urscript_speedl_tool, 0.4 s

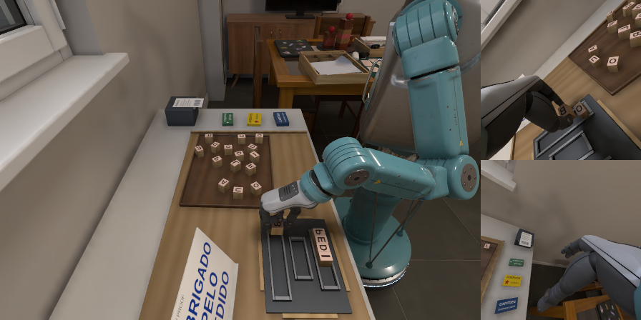R 120 106 927, 0 100 0, -84 0 54, 96, tips 15 -12 123, 21 106 124, 4 106 125. L 78 479 352, 1 100 1, 100 0 -1, 12, tips 15 -27 124, 15 -63 125, 6 -44 63. Base. Camera 555, 0 64 77, 100 1 0

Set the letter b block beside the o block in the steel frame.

speedl(in_tool([0.000, 0.000, 0.000, 0.00, 0.00, 0.00]), a=5) # right
rq_move(0) # right
set_thumb([0.000, 0.000, 0.000]) # right
set_index([0.000, 0.000, 0.000]) # right
set_middle([0.000, 0.000, 0.000]) # right
speedl(in_tool([0.007, 0.000, 0.058, 0.00, 0.00, 0.00]), a=5) # left
rq_move(255) # left
set_thumb([0.000, 0.000, 0.000]) # left
set_index([0.000, 0.000, 0.000]) # left
set_middle([0.000, 0.000, 0.000]) # left
set_base([0.000, 0.000, 0.000])
